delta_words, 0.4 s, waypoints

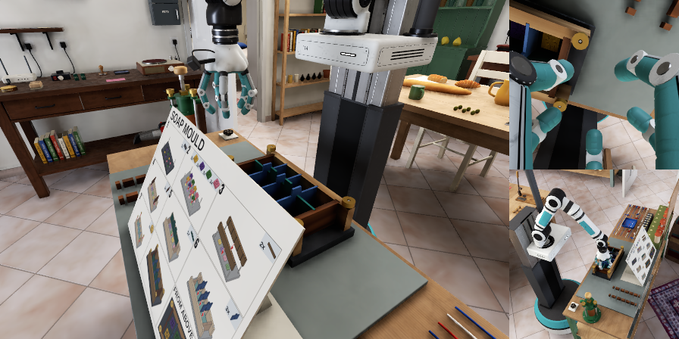R -67 206 653, 0 100 0, 7 0 100, 69, tips 0 -43 147, 41 -13 147, 25 34 147, -25 35 146, -40 -13 147. Base. Camera 441, 0 52 86, 100 0 0

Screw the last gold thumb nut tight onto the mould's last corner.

R right 3 up 3 away 47 ccw 16 open 1t500501500i500500500m500500500r500500500l500500500 B500500500
